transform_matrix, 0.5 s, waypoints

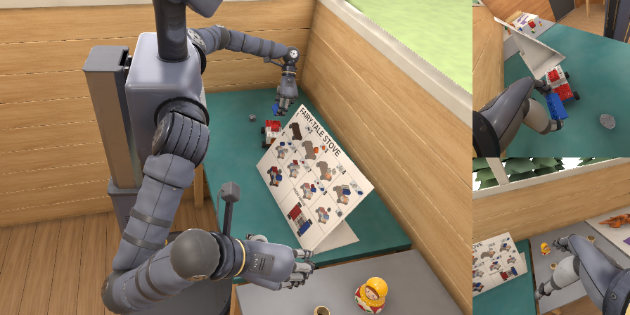R 259 -441 1143, 30 64 -71, 90 -43 0, 96, tips 15 -12 123, 21 106 124, 4 106 125, -13 107 122, -28 104 102. L 443 413 884, -17 0 -98, -2 100 1, 57, tips 16 -11 124, 23 -83 125, 6 -83 125, -10 -43 56, -22 -42 51. Base. Camera 113 -822 1723, 10 74 -67, 99 -9 5
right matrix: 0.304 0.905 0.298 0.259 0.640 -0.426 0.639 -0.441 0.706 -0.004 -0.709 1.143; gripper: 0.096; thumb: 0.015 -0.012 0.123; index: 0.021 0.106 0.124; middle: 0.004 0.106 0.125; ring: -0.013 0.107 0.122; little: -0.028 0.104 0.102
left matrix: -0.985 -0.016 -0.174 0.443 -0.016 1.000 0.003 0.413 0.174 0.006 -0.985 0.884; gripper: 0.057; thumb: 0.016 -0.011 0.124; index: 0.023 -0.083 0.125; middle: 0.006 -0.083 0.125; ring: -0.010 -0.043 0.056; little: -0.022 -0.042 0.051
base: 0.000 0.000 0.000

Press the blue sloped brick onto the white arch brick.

right matrix: 0.305 0.905 0.298 0.259 0.640 -0.426 0.639 -0.441 0.706 -0.004 -0.709 1.143
left matrix: -0.823 -0.549 -0.143 0.434 -0.541 0.836 -0.095 0.376 0.172 -0.001 -0.985 0.902; gripper: 0.043; thumb: 0.018 -0.050 0.114; index: 0.023 -0.063 0.122; middle: 0.005 -0.063 0.120; little: -0.021 -0.041 0.051
